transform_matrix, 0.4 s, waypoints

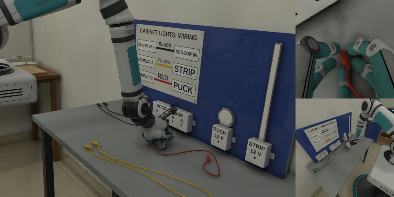R 638 -146 822, 73 15 -67, -65 -14 -74, 23, tips 0 -24 146, 20 -7 147, 11 13 144, -11 13 144, -21 -7 146. Base. Camera -113 -912 1301, 62 73 -29, 77 -64 5
matrix: 0.210 -0.654 0.727 0.638 -0.978 -0.143 0.154 -0.146 0.003 -0.743 -0.670 0.822; gripper: 0.023; thumb: 0.000 -0.024 0.146; index: 0.020 -0.007 0.147; middle: 0.011 0.013 0.144; ring: -0.011 0.013 0.144; little: -0.021 -0.007 0.146
base: 0.000 0.000 0.000

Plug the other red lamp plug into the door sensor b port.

matrix: 0.210 -0.657 0.724 0.636 -0.978 -0.142 0.154 -0.145 0.002 -0.741 -0.672 0.820; gripper: 0.051; thumb: 0.000 -0.027 0.146; index: 0.024 -0.008 0.147; middle: 0.021 0.031 0.147; ring: -0.021 0.031 0.147; little: -0.025 -0.008 0.147
